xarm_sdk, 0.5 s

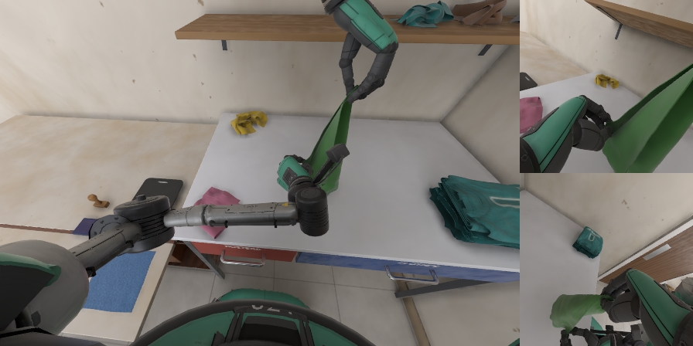R 468 -134 1195, -8 3 -100, -30 -95 0, 0, tips 16 48 121, 22 58 126, 4 53 123, -12 51 122, -27 53 109. L 453 -85 990, 65 -51 -57, -61 -79 1, 0, tips 17 -47 121, 23 -59 126, 4 -54 124, -13 -52 121, -28 -54 110. Base. Head 6 46. Camera 110 8 1353, 64 7 -76, 10 -99 -1
right.set_servo_cartesian([468.1, -134.0, 1194.7, -179.7, 4.7, -17.4])
right.set_gripper_position(0)
right.move_thumb(16.4, 48.4, 121.0)
right.move_index(21.8, 57.7, 126.1)
right.move_middle(3.6, 53.2, 123.1)
right.move_ring(-12.5, 51.0, 121.5)
right.move_little(-27.5, 52.8, 109.3)
left.set_servo_cartesian([453.3, -84.8, 990.4, 179.2, -55.4, -37.0])
left.set_gripper_position(0)
left.move_thumb(17.2, -46.5, 121.1)
left.move_index(22.7, -59.0, 125.6)
left.move_middle(4.1, -54.1, 123.6)
left.move_ring(-12.8, -51.5, 121.1)
left.move_little(-27.9, -54.1, 109.5)
base.move(0.0, 0.0, 0.0)
head.move(5.8, 45.8)

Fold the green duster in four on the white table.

right.set_servo_cartesian([471.7, -136.8, 1191.3, -179.6, 4.3, -12.9])
right.move_thumb(18.5, 67.6, 110.2)
right.move_index(19.6, 39.2, 118.3)
right.move_middle(4.1, 49.2, 121.1)
right.move_ring(-12.5, 50.9, 121.5)
right.move_little(-27.5, 52.7, 109.4)
left.set_servo_cartesian([457.2, -78.6, 993.5, 179.2, -53.2, -39.5])
left.move_thumb(18.8, -66.3, 110.8)
left.move_index(19.9, -41.7, 118.2)
left.move_middle(4.0, -49.9, 121.3)
left.move_ring(-12.8, -51.5, 121.2)
left.move_little(-27.8, -54.5, 109.5)
base.move(-0.1, 0.2, 0.0)
